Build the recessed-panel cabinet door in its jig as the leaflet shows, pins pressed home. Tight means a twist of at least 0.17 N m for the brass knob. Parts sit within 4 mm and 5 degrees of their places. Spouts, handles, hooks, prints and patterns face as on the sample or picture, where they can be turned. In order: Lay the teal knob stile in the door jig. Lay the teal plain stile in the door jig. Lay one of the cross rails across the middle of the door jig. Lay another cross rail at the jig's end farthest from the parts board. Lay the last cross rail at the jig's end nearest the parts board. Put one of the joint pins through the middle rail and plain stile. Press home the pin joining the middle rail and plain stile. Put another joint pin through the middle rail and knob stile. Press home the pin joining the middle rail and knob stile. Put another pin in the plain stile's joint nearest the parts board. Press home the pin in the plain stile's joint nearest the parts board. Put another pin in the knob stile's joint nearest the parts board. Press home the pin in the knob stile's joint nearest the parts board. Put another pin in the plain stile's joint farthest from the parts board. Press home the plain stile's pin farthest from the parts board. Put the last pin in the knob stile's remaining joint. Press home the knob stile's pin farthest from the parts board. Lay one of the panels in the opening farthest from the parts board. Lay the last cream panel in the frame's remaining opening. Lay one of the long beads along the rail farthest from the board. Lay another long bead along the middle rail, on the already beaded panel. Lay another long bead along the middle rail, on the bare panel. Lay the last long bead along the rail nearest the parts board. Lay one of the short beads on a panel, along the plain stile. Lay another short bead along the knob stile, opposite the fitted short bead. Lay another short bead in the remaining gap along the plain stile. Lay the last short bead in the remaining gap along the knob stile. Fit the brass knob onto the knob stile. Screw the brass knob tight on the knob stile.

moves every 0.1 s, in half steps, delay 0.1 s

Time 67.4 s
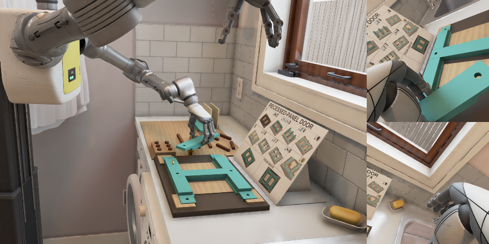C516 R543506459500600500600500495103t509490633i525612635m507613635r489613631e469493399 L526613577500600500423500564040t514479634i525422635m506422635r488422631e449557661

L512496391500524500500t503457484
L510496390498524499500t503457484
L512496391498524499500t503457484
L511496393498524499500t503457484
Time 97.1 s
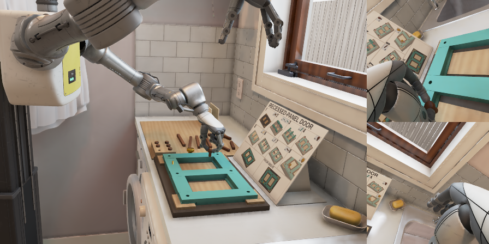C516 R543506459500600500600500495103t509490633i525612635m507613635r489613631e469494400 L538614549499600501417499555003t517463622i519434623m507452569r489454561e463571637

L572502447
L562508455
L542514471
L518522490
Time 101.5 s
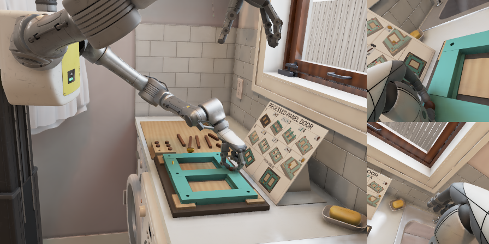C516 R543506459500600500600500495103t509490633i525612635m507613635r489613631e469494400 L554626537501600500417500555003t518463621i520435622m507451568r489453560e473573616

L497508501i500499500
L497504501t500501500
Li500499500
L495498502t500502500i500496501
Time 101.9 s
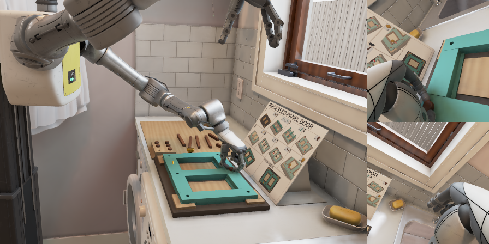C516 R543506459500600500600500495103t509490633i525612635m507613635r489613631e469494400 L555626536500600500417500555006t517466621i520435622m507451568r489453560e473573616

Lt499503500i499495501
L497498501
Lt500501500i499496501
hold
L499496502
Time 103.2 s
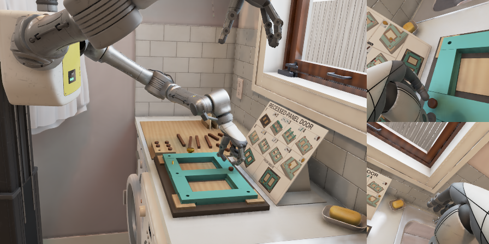C516 R543506459500600500600500495103t509490633i525612635m507613635r489613631e469494400 L552620538485598510418482554012t516469622i518429623m507453577r489456568e479564615

L493516506
L494518504
L494520504
L493526506i500499502
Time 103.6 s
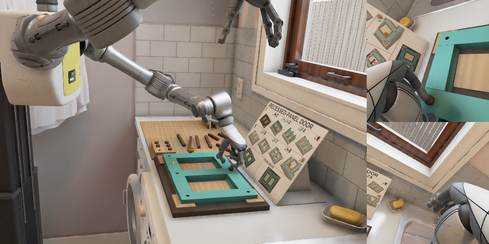C516 R543506459500600500600500495103t509490633i525612635m507613635r489613631e469494400 L551622539483598511418480554011t516469622i518430622m507453580r489456571e480564614

L491532505i499498503
L493530506i499496504
L490528507i499493505
L490528507i498492506
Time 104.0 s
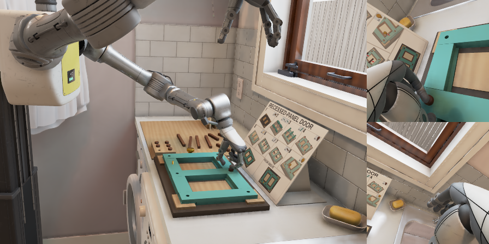C516 R543506459500600500600500495103t509490633i525612635m507613635r489613631e469494400 L551624539485598510418482554009t516469622i519434620m507453580r489456571e479566614

Li498490507
Li498489507
L490524507i497488508
L493512506i497486508
L496496505i497486508
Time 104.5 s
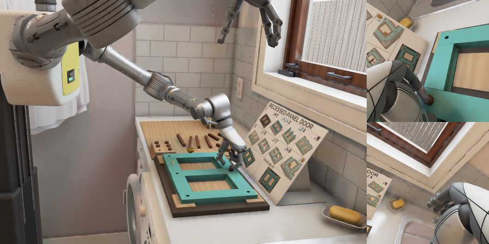C516 R543506459500600500600500495103t509490633i525612635m507613635r489613631e469494400 L551624539485598509418482554010t516470622i519434621m507453580r489456571e479566614

L497474503i497485507
L492456507
L469460525501500498500i499496500
L440472550500500496500i501507496
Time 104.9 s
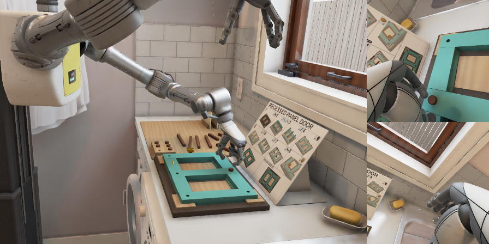C516 R544506459499600500600501495103t509490633i525612635m507613635r489613631e469494400 L550618540483598511418480554017t516470622i516419629m507453580r489456571e480564615

L421486568497500497500i502509496
L414496575495500496500i501507497e440512594
L413500577495502496500i501504498
L414502575495502496500
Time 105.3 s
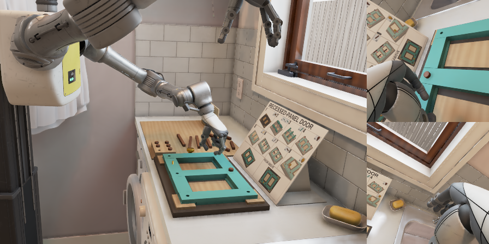C516 R543506459500600500600500495103t509490633i525612635m507613635r489613631e469494400 L533615554488599508418485555013t516469622i517427624m507453580r489456571e469566634

L414502573495500496500
L412500574495500496500
L411500576497500497500
L411500576497500497500
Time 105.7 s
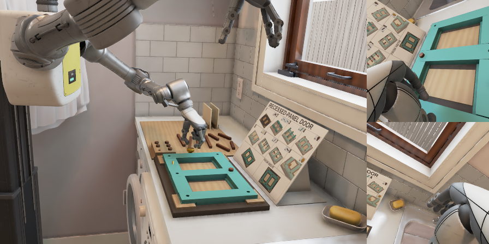C516 R543506459500600500600500495103t509490633i525612635m507613635r489613631e469494400 L515615570492600505417491555012t516470622i518429623m507453580r489456571e451567653

L411500576495500496500
L414500575496500494500
L414502573496500494500
L415504572495500496500
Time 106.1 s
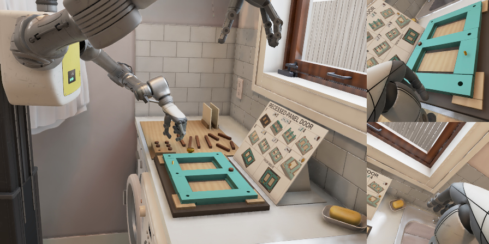C516 R543506459500600500600500495103t509490633i525612635m507613635r489613631e469494400 L497615586497600502417496555012t516470622i518429623m507453580r489456571e428563669

L426514561497500497500
L441526548497500497500
L466532526
L487532509
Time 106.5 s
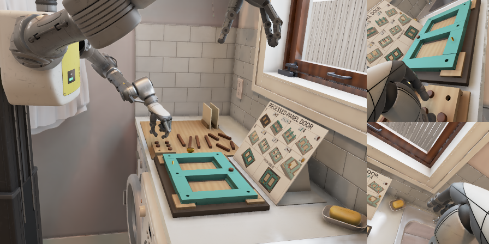C516 R543506459500600500600500495103t509490633i525612635m507613635r489613631e469494400 L483619598500600500417500555012t516470622i518429623m507453580r489456571e406554678

L497520501
hold
hold
hold
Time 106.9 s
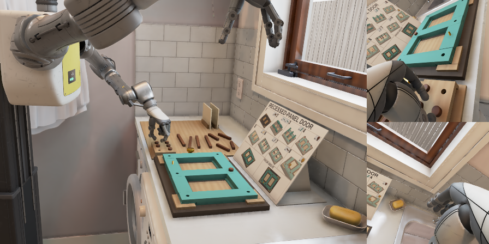C516 R544506459500600500600500495103t509490633i525612635m507613635r489613631e469494400 L482623599500600500417500555012t516470622i518429623m507453580r489456571e404556678

hold
hold
L501514498
L501528498
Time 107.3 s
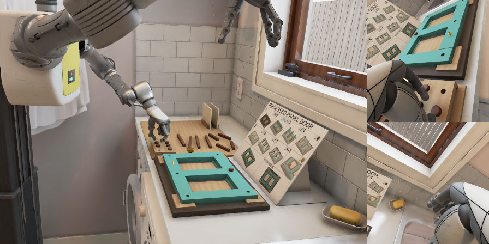C516 R543506459500600500600500495103t509490633i525612635m507613635r489613631e469494400 L482623599500600500417500555012t516470622i518429623m507453580r489456571e404556678

L498532499e504516491
L498526499
L498514499
hold
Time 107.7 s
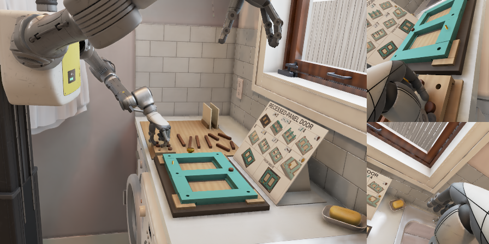C516 R543506459500600500600500495103t509490633i525612635m507613635r489613631e469494400 L483629598500600500417500555012t516470622i518429623m507453580r489456571e404559676

L496502500
hold
Lt500499500
Lt501495500i500504501
hold
Lt501495500
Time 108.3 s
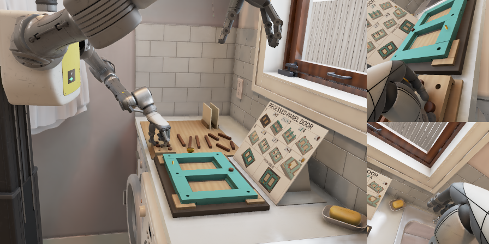C516 R543506459500600500600500495103t509490633i525612635m507613635r489613631e469494400 L483629598500600500417501555011t517468622i518429623m507453580r489456571e403559676

Lt501495500i501505500
Lt500500501
Lt500501500i501505500
L497502501502500501500t500497499i500501499
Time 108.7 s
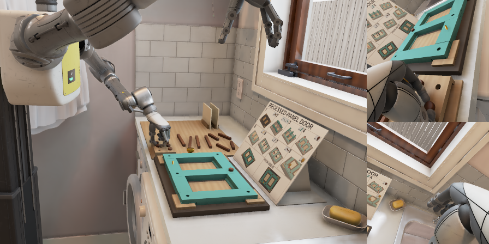C516 R543506459500600500600500495103t509490633i525612635m507613635r489613631e469494400 L483629598500600499417501555004t517464623i519434623m507453580r489456571e403559676

Lt501493498i500503498m500500497r500500497
hold
Li500504499m500500496r500500497
Lm500500497r500500497
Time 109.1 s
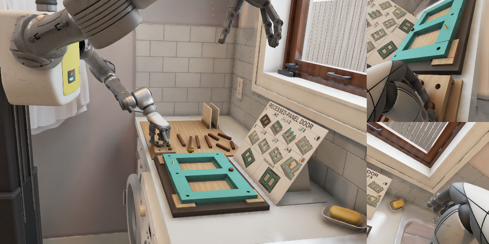C516 R543506459500600500600500495103t509490633i525612635m507613635r489613631e469494400 L483629598500600500417500556003t517463622i519434623m507453577r489456569e403559676

Lt500495499m500500497r500500497
L497502501m500500497r500500497
Lm500500497r500499497
L497498501
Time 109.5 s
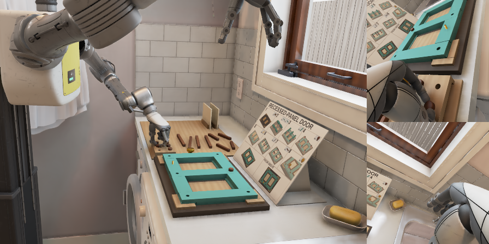C516 R543506459500600500600500495103t509490633i525612635m507613635r489613631e469494400 L483629598500600500417500556003t517463622i518434623m507453574r489456565e403559676

L497484501t500495498m500500497r500499497
L498464499
L500444491
L505436480t500496499m500499498r500499499
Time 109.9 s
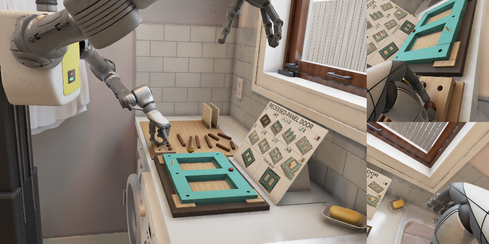C516 R543506459500600500600500495103t509490633i525612635m507613635r489613631e469494400 L483626598500600500417500555003t518463622i518434623m507453570r489455562e404557677

L512446453
L521464428
L527482411
L529492401
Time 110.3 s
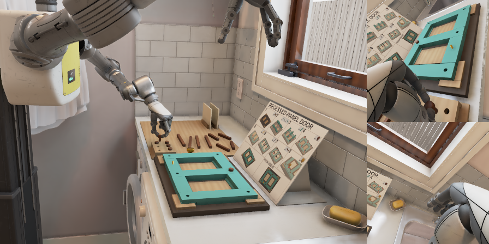C516 R543506459500600500600500495103t509490633i525612635m507613635r489613631e469494400 L485615589500600500417500555003t518463622i518434623m507452568r489454561e413559675

L527496400
L527498400
L526498402
L526498402e576542418
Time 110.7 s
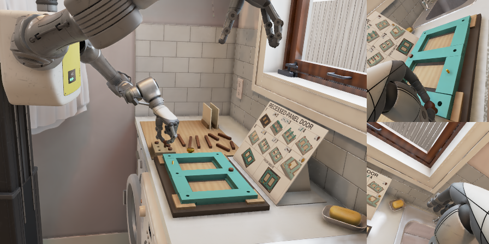C516 R543506459500600500600500495103t509490633i525612635m507613635r489613631e469494400 L492614567500600500417499555003t518463622i518434623m507452568r489454561e430576659

L528498403
L528498403
L528498403
L527498407
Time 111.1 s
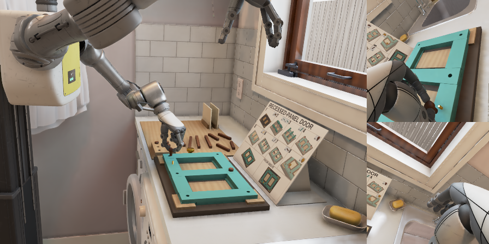C516 R543506459500600500600500495103t509490633i525612635m507613635r489613631e469494400 L499614546500600501417499555003t518463622i518434623m507452568r489454561e446584640

L524504418
L516512435
L507518464
L502522490
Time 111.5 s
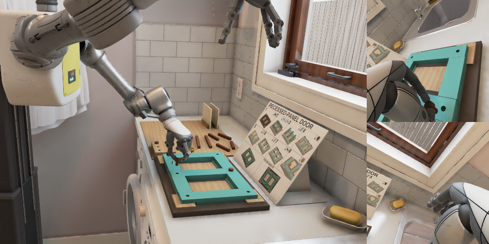C516 R543506459500600500600500495103t509490633i525612635m507613635r489613631e469494400 L505616527499600501417499556003t518463622i518434623m507452568r489454561e455588622

L498514504
L496504505
hold
hold
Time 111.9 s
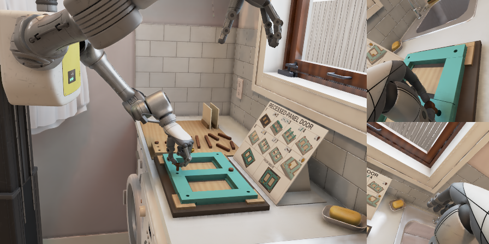C516 R543506459500600500600500495103t509490633i525612635m507613635r489613631e469494400 L505619526500600500417500555003t518463622i518434623m507452568r489454561e454589621

L500506500
L499512502
L498512504
L498510504
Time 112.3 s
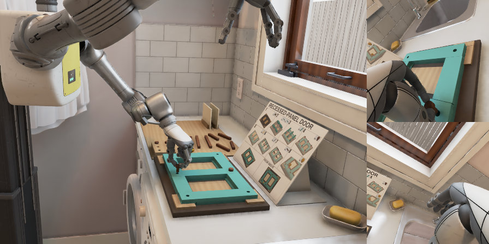C516 R543506459500600500600500495103t509490633i525612635m507613635r489613631e469494400 L505620525500600500417500556003t518463622i518434623m507452568r489454561e454590620

L497510501
L497508501e501496503
L497508501e503496503
hold
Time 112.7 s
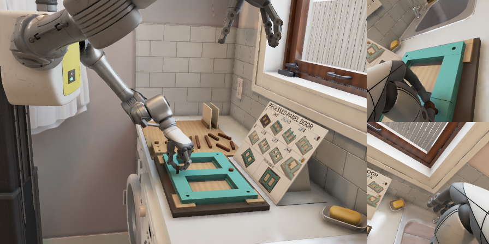C516 R543506459500600500600500495103t509490633i525612635m507613635r489613631e469494400 L505622525500600500417500556003t518463622i518434623m507452568r489454561e453590621

hold
L498498504
L498500504t500493498i501507497m500500501r500500501
L497506503t501484494i503515492m500500502
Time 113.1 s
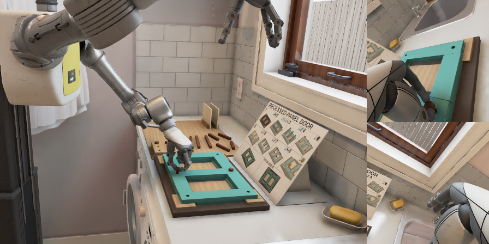C516 R543506459500600500600500495103t509490633i525612635m507613635r489613631e469494400 L505623525500600500417500555003t517463622i518434623m507452568r489454561e453590621

L497514501t502475489i505524486
L499520502t502473488i505525485m500499500
L499520502t502473488r500500499
L499514502t503473488m500500498
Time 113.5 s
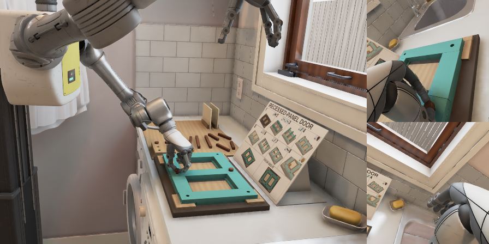C516 R543506459500600500600500495103t509490633i525612635m507613635r489613631e469494400 L505625525500600500417500556002t518462621i519436622m507452570r489454562e452590621

Lt502474489
Lt502474490m500500499r500499499
Lt502474490
Lt502480493i503518490
L497508501t501493498i501507497r500501500
